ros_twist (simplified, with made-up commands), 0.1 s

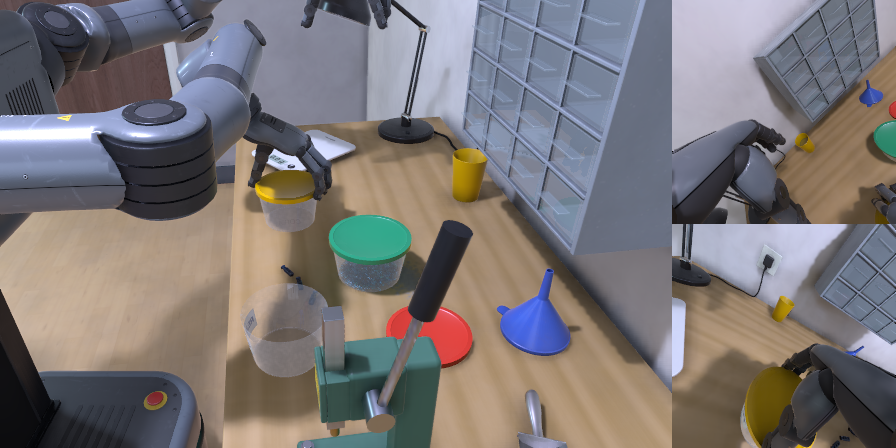R 447 187 71, 2 7 -100, 100 -9 1, 96, tips 16 -17 120, 29 102 125, 6 104 123, -17 98 121. L 540 272 316, 0 0 -100, -100 0 0, 96, tips 17 13 122, 29 -106 123, 6 -107 125, -18 -107 121. Camera 539 -606 491, -2 84 -54, 100 1 -1

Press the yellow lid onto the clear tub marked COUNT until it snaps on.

right_twist: {linear: {x: -0.002, y: -0.002, z: 0.037}, angular: {x: 0.00, y: 0.00, z: 0.00}}
right_gripper: {position: 0.089}
right_thumb: {thumb_x: 0.000, thumb_y: -0.051, thumb_z: -0.006}
right_index: {index_x: 0.005, index_y: 0.029, index_z: -0.005}
right_middle: {middle_x: 0.000, middle_y: 0.015, middle_z: 0.000}
right_ring: {ring_x: 0.000, ring_y: 0.000, ring_z: 0.000}
left_twist: {linear: {x: 0.000, y: 0.000, z: 0.000}, angular: {x: 0.00, y: 0.00, z: 0.00}}
left_gripper: {position: 0.096}
left_thumb: {thumb_x: 0.000, thumb_y: 0.000, thumb_z: 0.000}
left_index: {index_x: 0.000, index_y: 0.000, index_z: 0.000}
left_middle: {middle_x: 0.000, middle_y: 0.000, middle_z: 0.000}
left_ring: {ring_x: 0.000, ring_y: 0.000, ring_z: 0.000}
